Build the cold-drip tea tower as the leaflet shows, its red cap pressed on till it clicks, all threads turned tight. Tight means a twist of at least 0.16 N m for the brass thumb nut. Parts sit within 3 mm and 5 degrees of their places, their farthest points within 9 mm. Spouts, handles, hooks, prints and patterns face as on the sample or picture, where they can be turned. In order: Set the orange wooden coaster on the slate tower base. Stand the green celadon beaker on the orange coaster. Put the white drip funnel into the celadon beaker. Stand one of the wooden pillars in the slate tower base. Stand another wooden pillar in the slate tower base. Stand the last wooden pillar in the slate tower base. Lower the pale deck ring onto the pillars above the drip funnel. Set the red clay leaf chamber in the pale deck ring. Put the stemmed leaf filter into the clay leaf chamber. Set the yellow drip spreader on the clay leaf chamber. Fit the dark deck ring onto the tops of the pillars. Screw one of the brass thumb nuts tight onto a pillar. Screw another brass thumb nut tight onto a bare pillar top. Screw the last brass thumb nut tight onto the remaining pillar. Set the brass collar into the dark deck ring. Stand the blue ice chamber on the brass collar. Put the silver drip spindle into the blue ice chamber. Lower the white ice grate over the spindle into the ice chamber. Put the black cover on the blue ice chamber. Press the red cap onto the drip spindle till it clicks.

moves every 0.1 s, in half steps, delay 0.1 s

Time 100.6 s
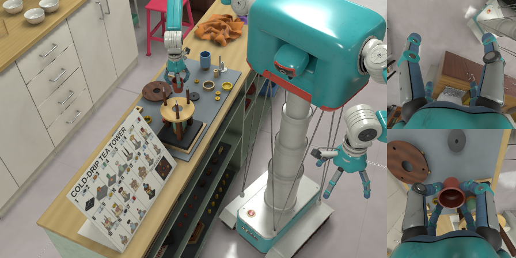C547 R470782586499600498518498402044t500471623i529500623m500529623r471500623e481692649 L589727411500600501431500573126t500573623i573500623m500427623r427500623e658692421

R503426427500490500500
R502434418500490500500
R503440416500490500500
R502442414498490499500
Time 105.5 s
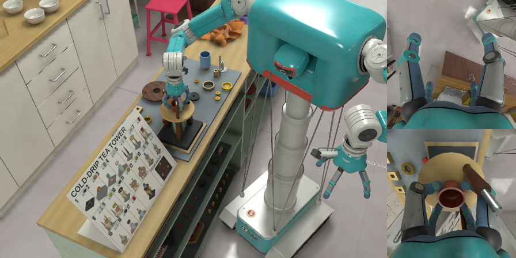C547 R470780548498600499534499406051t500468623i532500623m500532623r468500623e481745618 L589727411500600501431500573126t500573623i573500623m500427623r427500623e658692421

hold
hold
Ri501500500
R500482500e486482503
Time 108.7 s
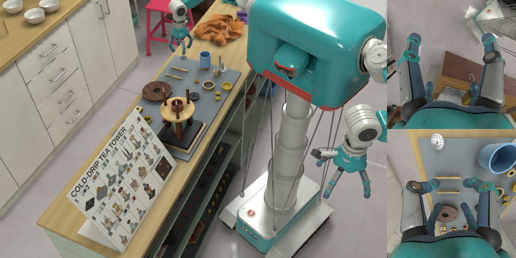C547 R471793659498600499534499406061t500463623i537500623m500537623r463500623e535710680 L589727411500600501431500573126t500573623i573500623m500427623r427500623e658692421

R502540597e520544493
R501546588e514566487
R503552560e504558485
R503550529e492540488
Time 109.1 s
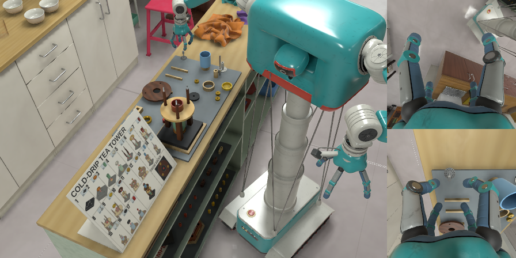C547 R471802679498600499534499406061t500463623i537500623m500537623r463500623e539719678 L589727411500600501431500573126t500573623i573500623m500427623r427500623e658692421

R501532509e492522492
Re494508498
hold
R500498500
hold
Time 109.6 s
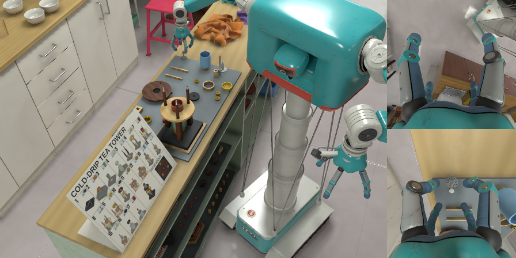C547 R471808681498600499534500406061t500463623i537500623m500537623r463500623e538724677 L589727411500600501431500573126t500573623i573500623m500427623r427500623e658692421

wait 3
Rt500502500i497500500m500497500r503500500
Rt500511500i489500500m500489500r511500500
Rt500512500i488500500m500488500r512500500
Rt500512500i488500500m500488500r513500500
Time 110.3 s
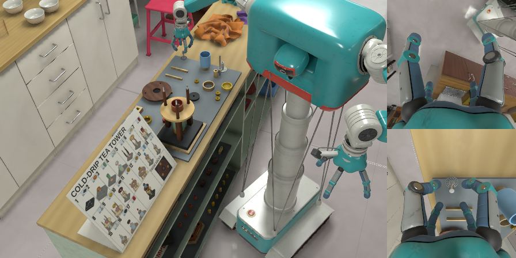C547 R471808681498600499534500406050t500469623i532500623m500532623r468500624e538724677 L589727411500600501431500573126t500573623i573500623m500427623r427500623e658692421

Rt500507500r508500500
Rt500506498i491500497m500490497r510500497
Rt500504500i495500500m500495500r505500500
Rt500504498i493500497m500493497r508500497
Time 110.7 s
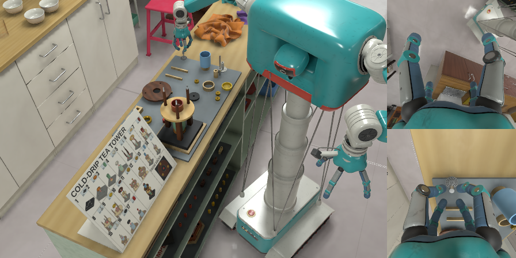C547 R471808681498600499534500406028t500479622i521500622m500521622r480500622e538724677 L589727411500600501431500573126t500573623i573500623m500427623r427500623e658692421

Rt500499501i501500501m500501501r499500501
Rt500501500i497500499m500497499r503500499
Rt500507497i489500495m500489495r511500495
Rt500500501i501500501m500501501r499500501
Rt500504499i494500498m500494498r506500498
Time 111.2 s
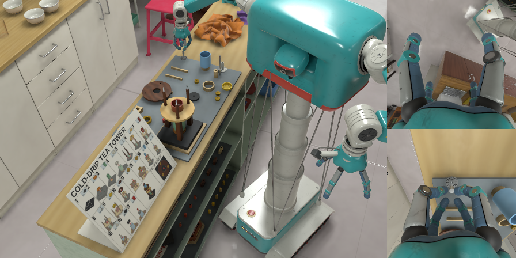C547 R471808681498600499534500406016t500484621i513500620m500513620r487500620e538724677 L589727411500600501431500573126t500573623i573500623m500427623r427500623e658692421

Rt500497502i506500503m500506503r494500503
Rt500499501i504500502m500504502
hold
hold
R501508498501498498500
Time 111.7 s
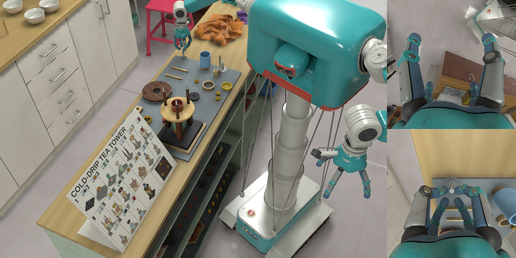C547 R471808681498600499534500406022t500482623i517500622m500517623r483500623e538724677 L589727411500600501431500573126t500573623i573500623m500427623r427500623e658692421

R500520496
R499524497
R501522498
R501512498
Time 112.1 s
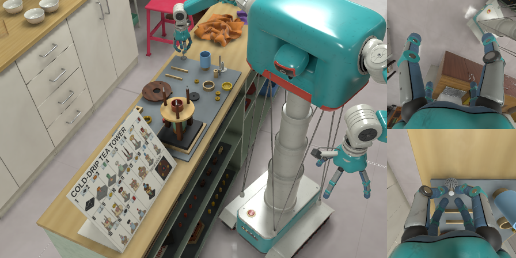C547 R471812681499600500535500406023t500482623i518500623m500518623r482500623e537726676 L589727411500600501431500573126t500573623i573500623m500427623r427500623e658692421

hold
hold
hold
Rt500505500i496500500m500496500r504500500
hold
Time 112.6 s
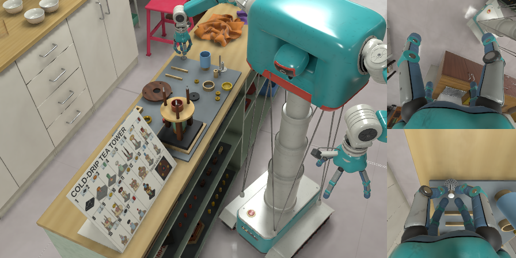C547 R471814681499600500535500406023t500482623i518500623m500518623r482500623e537727675 L589727411500600501431500573126t500573623i573500623m500427623r427500623e658692421

Rt500505500i496500500m500495500r504500500
Rt500505500i495500500m500495500r505500500
Rt500505500i495500500m500495500
Rt500505500i495500500m500495500r505500500
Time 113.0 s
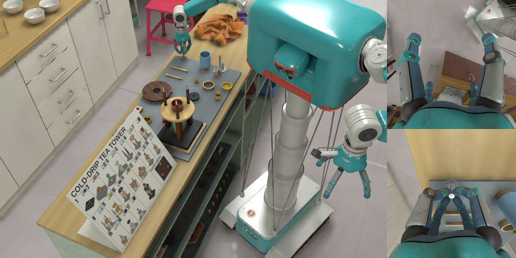C547 R471814681499600500535500406011t500488623i513500623m500513623r487500623e537727675 L589727411500600501431500573126t500573623i573500623m500427623r427500623e658692421

Ri495500500r505500500
Rt500499500i500500499m500500499r505500500
Rt500505497i493500496m500492496r506500497
Rt500512493i484500490m500483490r514500490
Rt500517489i476500484m500476484r521500484
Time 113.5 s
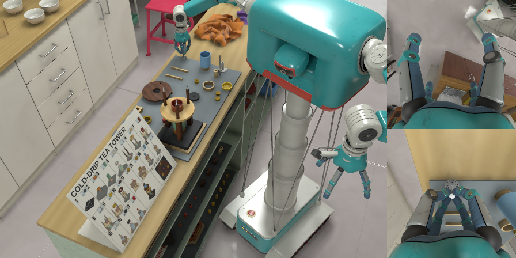C547 R471813681499600500535500406008t500490623i511500623m500511623r491500624e537727675 L589727411500600501431500573126t500573623i573500623m500427623r427500623e658692421

Rt500517489i475500484m500475484r522500484
R502488501t500516490i476500484
R502466501r520500486
R501440498
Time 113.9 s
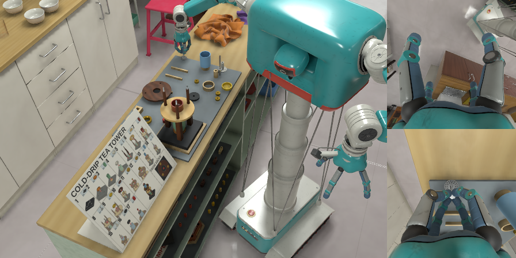C547 R471813681499600500535500406005t500492622i510500623m500511623r492500622e537727675 L589727411500600501431500573126t500573623i573500623m500427623r427500623e658692421

R500416489m500475483e520468513
R501416463e531494505
R501434433e523516497
R499454410e512538488
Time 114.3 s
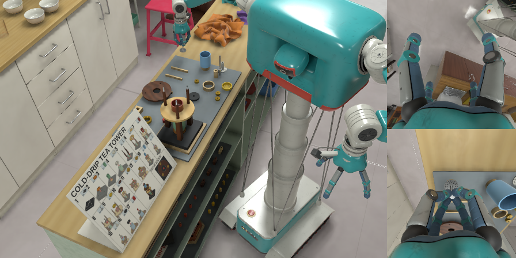C547 R471798677499600500535500406005t500492622i510500623m500510623r492500622e541722678 L589727411500600501431500573126t500573623i573500623m500427623r427500623e658692421

R497464401e498532488
R498468399e484520491
R498468399
R498468399
